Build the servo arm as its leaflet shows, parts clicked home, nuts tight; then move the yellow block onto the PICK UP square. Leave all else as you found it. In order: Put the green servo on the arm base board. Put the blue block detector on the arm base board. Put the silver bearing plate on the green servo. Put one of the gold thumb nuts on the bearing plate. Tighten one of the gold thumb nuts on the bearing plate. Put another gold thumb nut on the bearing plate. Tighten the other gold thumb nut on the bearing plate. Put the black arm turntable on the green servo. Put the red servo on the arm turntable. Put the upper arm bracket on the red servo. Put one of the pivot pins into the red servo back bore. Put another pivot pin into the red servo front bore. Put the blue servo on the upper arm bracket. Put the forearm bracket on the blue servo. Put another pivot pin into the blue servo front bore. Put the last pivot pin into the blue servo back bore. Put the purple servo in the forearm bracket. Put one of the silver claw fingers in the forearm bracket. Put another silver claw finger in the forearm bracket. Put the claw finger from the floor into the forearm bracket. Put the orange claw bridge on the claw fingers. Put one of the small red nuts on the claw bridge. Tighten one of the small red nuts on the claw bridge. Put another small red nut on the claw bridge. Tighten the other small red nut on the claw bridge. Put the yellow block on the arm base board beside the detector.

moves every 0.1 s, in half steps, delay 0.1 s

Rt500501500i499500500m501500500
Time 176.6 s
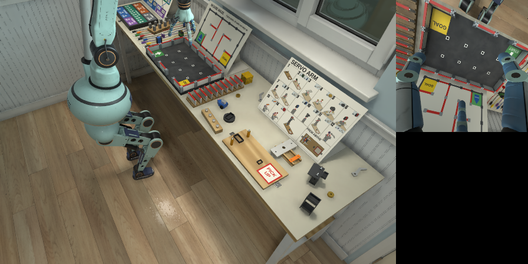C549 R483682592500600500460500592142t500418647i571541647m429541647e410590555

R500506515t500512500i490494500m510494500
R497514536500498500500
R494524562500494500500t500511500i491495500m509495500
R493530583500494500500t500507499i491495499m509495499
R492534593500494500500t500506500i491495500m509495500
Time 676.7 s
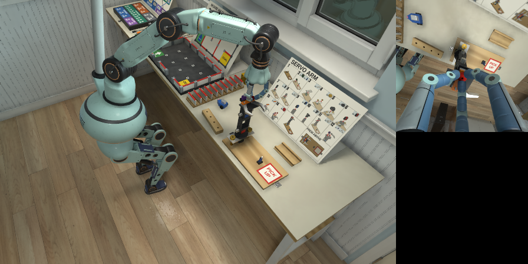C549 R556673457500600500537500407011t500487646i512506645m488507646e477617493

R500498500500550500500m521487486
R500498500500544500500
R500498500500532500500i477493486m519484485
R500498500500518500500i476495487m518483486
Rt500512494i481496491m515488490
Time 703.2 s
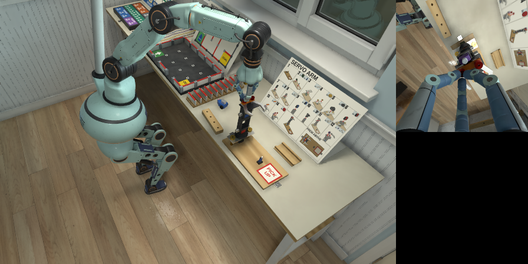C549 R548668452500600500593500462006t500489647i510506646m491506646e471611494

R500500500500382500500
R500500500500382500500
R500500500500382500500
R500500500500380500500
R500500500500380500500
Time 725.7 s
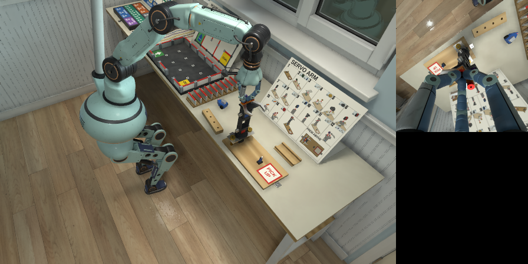C549 R548670452501600500562500579006t500489647i510505646m491505647e471611494

R502504499501620502500
R500504500500620500500
R500504500500620500500m499500500
R500504500500620500500
R500504500501620502500
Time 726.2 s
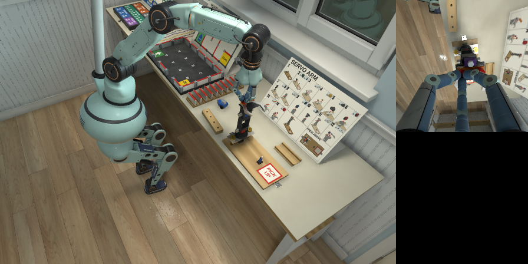C549 R548670451500600500598500478006t500489647i510505646m491506647e471611494

R500504500502620499500i500501501
R500504500500618500500
R500504500500618500500
R501504502500620500500
R500504500502620501500
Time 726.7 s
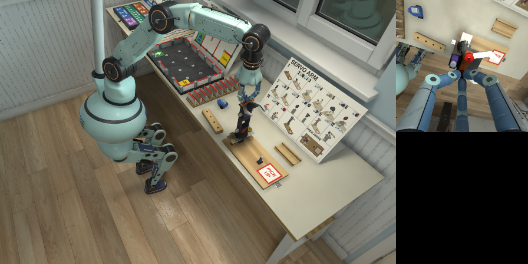C549 R548670451500600499524499403006t500489647i509505647m490506646e471611494

R500504500502620501500m500499500
R500504500500622500500
R500504500500620500500
R500504500501620502500
R500504500501618502500
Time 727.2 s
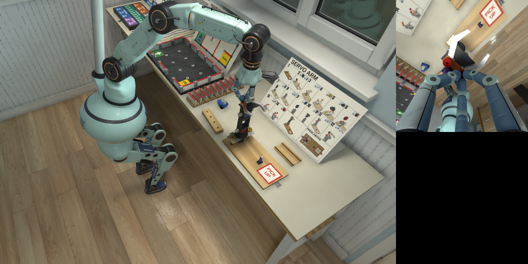C549 R548670451500600500422500437006t500489647i510505647m490506646e471611494

R501504502500618500500
R501502502500612500500i501502500
R501494502500572500500
R500484500
R500486500i499500500
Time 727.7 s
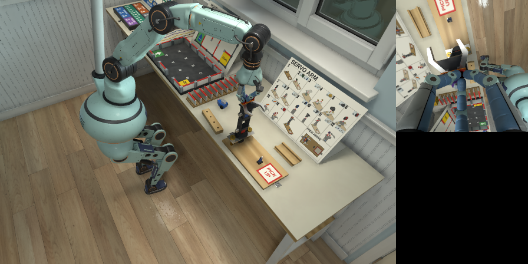C549 R548670452500600500404500528007t500489647i510506647m490505646e471611494

Ri499499500
R500500500
Ri500499500
R500500500500498500500t500494500i505502500m495503500
R500500500500484500500t500491500i508504500m492505500
R500500500500468500500
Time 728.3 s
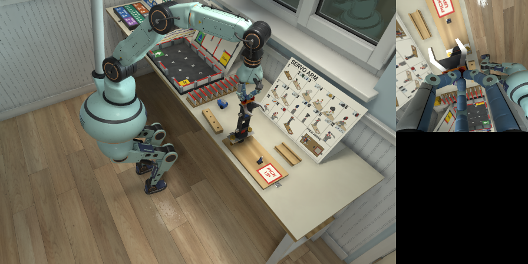C549 R548668452500600500404500529008t500488647i510506647m490506646e471611494

R500500500500448500500t500495500
R500500500500430500500
R500500500500414500500
R500500500500406500500
R500500500500414500500
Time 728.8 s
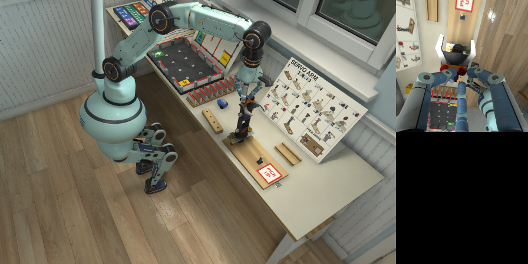C549 R548668452500600500403500474025t500480647i517510647m482510646e471611494

R500500500500428500500
R500500500500444500500
R500502500500462500500
R500510500500480500500
R500516500
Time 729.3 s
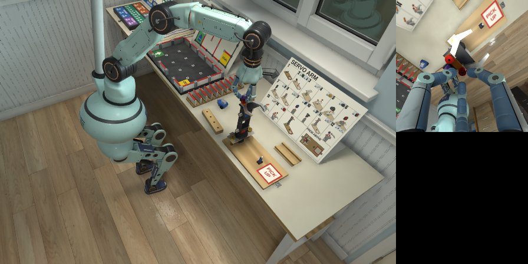C549 R548668452500600499436500423025t500480647i517510647m482510647e471611494

R500520500
R502518499
R500512500
hold
hold
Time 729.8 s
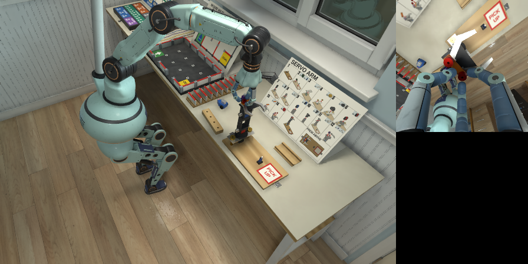C549 R548672452500600500439500421025t500480647i517510647m482510647e471611494

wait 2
Rt500505500i495497500m504498500
hold
Rt500505500m504498500
Rt500505500i495497500m504498500
Rt500503500i499500500m504498500
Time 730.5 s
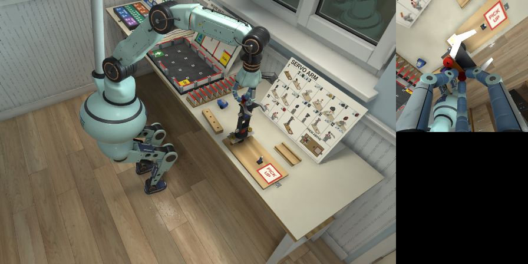C549 R548672452500600499439500421016t500484647i514508647m486508647e471611494

Rt500500499m504497500
Rt500505497i493496496m505497497
Rt500512494i484490491m513492492
Rt500515493i481489488m515491489
Ri482490489m515491490
R498500501500508500500t500513494
R498498501500522500500i483491490
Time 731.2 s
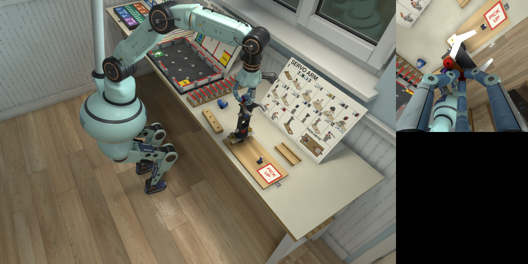C549 R548673452500600500438500422012t500487646i512506646m488507646e471611494

R500498500500540500500m516491491
R500500500500556500500
R500498500500566500500
R498498501500568500500t500514493i480490488m517489489
R498500501500558500500t500516492i478489487m520488487
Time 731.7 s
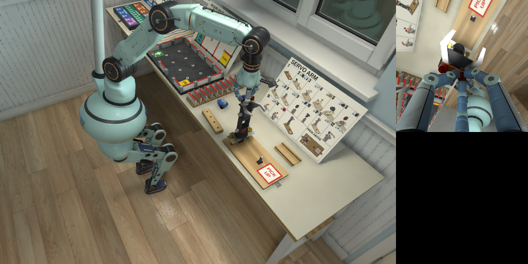C549 R548672451500600500409500458012t500487646i512506647m488507646e471611494

R500498500500544500500t500518490i476488484m522487485
R500498500500528500500
Rt500512494i483492490m516490490
Rt500506497i491496495m508495495
Rt500500501i499500500m500499500
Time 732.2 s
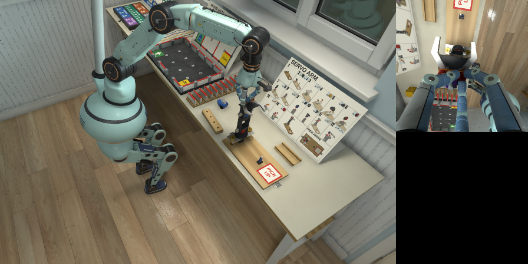C549 R548672451500600500401500486013t500486647i513506647m487508646e471611494

Rt500498500i502501500m498501500
Rt500496500i503502500m497502500
Rt500495499i505503499m495503500
Rt500494499i505504499
Rt500497500i503503500m498501500
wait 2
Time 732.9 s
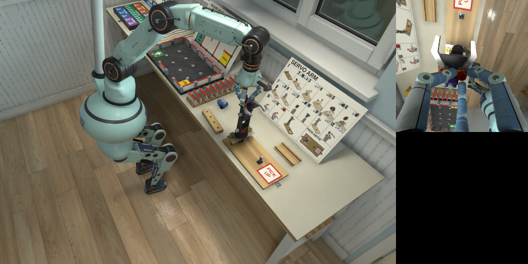C549 R548672451500600500401500486026t500479646i518510646m482511647e471611494

hold
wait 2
R500500500500486500500
R500500500500468500500
R500500500500450500500
R500500500500438500500
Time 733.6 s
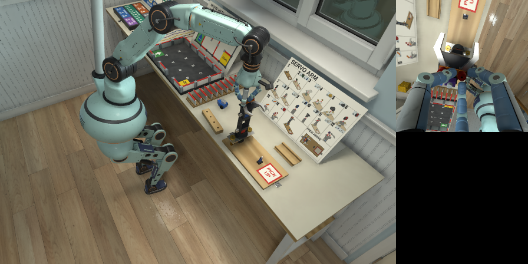C549 R548672451500600500405500470026t500479647i518511647m482510647e471611494

R500500500500432500500
R500500500500436500500
R500500500500450500500
R500500500500466500500
R500500500500482500500
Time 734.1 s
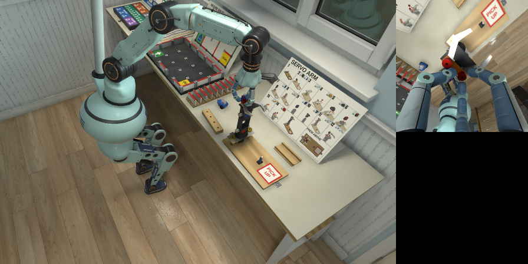C549 R548672452500600500432500426026t500479647i518511647m482510647e471611494

R500500500500494500500t500505500i495497500m504497500
hold
Rt500505500
Rt500505500i495497500m505498500
Rt500505500i495497500m504498500
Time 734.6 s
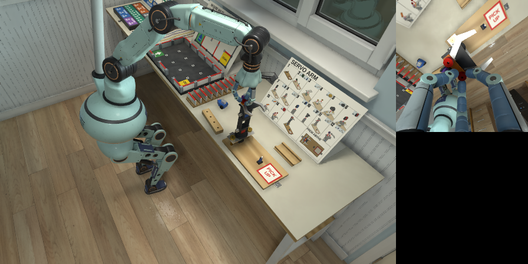C549 R548672452500600500439500421016t500484647i514508647m486508647e471611494

Rt500500499i499499500m505498500
Rt500507496i491494494m508495495
Rt500514492i482490488m516490489
R500502500500502500500t500517491i479488486m519489487
R500500500500514500500t500513493i484491490m515491490
R500500500500528500500i484492491
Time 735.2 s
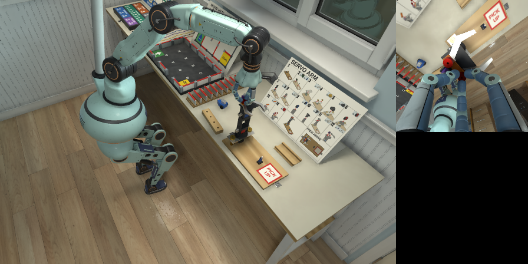C549 R548672451500600500438500421012t500486646i512507646m488507646e471611494

R500500500500542500500t500512494
R500498500500550500500
R500498500500544500500
R498500501500532500500
R498500501500518500500i484493491
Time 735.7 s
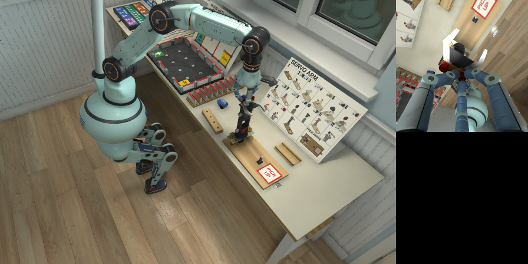C549 R548672451500600500414500449012t500487646i512506646m488507646e471611494

Rt500509496i487495493m512493493
Rt500503499i496498498m504497498
Rt500499500i501500500m499501500
Rt500497500i503501500m497502500
R500500500t500495500i504502500m496503500
Rm497502500
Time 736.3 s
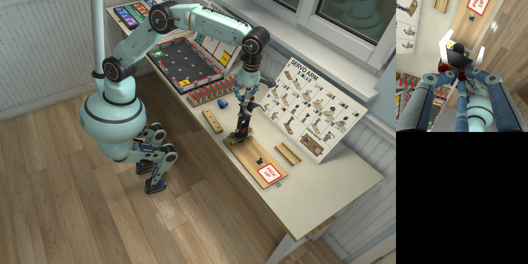C549 R548672451500600500410500456015t500485647i514507647m487507647e471611494

hold
Ri501501500m498501500
Ri501501500
Rt500499500
hold
Ri500501500
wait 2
R500500500500486500500
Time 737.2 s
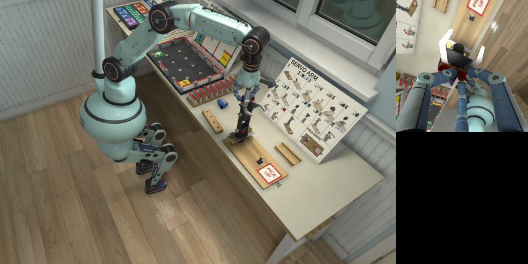C549 R548672451500600500410500456025t500480647i518510647m482510646e471611494

R500500500500470500500
R500500500500458500500
R500500500500450500500
R500500500500456500500
R500500500500468500500
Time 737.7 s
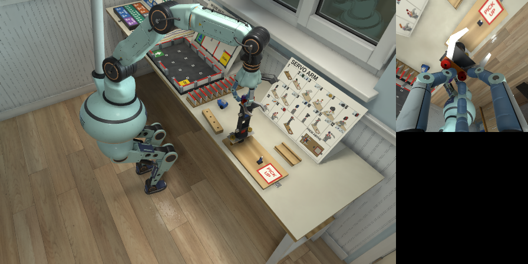C549 R548672451500600500430500428025t500480647i518510647m482510646e471611494

R500500500500482500500
Rt500505500i496497500m504498500
hold
Rt500505500i496497500m504498500
Rt500505500i495497500m504497500
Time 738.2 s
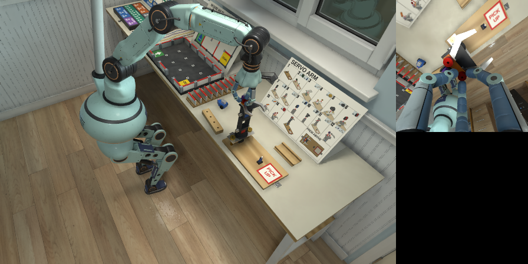C549 R548672452500600500439500421018t500484647i515508647m485509647e471611494

Rt500505500i495497500m504497500
Rt500500499i499500500m504497500
Rt500507496i491495494m508495495
Rt500513492i483490488m516491489
R500500500500502500500t500514493i482490489
R500498500500514500500i484491490m514492491
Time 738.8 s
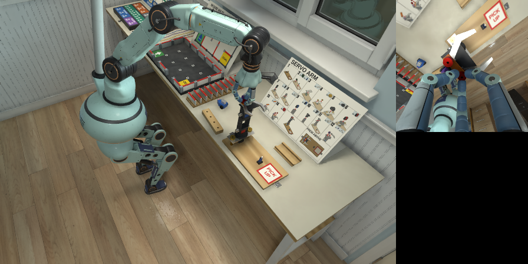C549 R548673451500600500439500421012t500486646i512507646m488507646e471611494

R500498500500528500500
R500498500500542500500i484490491
R500498500500550500500
R500498500500544500500
R500498500500534500500i484490490
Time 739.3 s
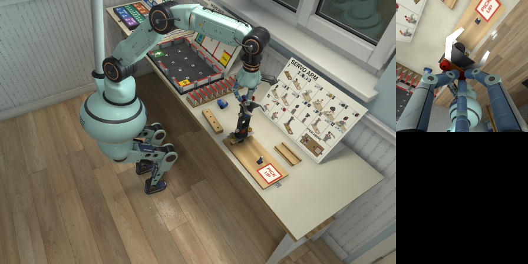C549 R548673451500600500418500442012t500486646i512507646m489507646e471611494

R500498500500518500500
Rt500510496i488492493m510494494
Rt500503499i496497498m504498498
Rt500499500i501501500m499501500
Rt500497500i503502500m497502500
Rt500495500i504502500m496502500
hold
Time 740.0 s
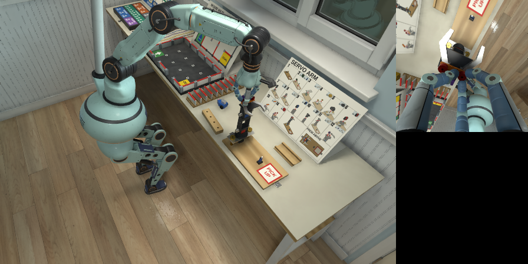C549 R548672451500600500410500456015t500485647i514508647m487508646e471611494

Ri503502500
Rm498501500
hold
hold
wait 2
R500500500500486500500
